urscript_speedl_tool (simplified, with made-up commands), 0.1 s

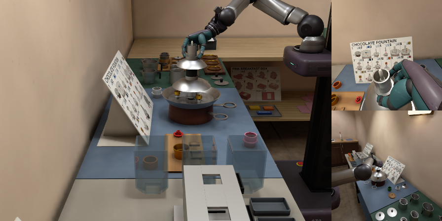R 103 369 1452, -20 72 -67, -96 -3 26, 29, tips 16 16 124, 14 75 125, 7 45 63, -10 43 56, -22 42 51. Base. Camera 642, 0 39 92, 100 1 0

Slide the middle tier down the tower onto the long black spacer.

speedl(in_tool([-0.032, 0.002, 0.032, 0.00, 0.00, 0.00]), a=5)
rq_move(219)
set_thumb([0.000, 0.000, 0.000])
set_index([0.000, 0.000, 0.000])
set_middle([0.000, 0.000, 0.000])
set_ring([0.000, 0.000, 0.000])
set_little([0.000, 0.000, 0.000])
set_base([0.000, 0.000, 0.00])
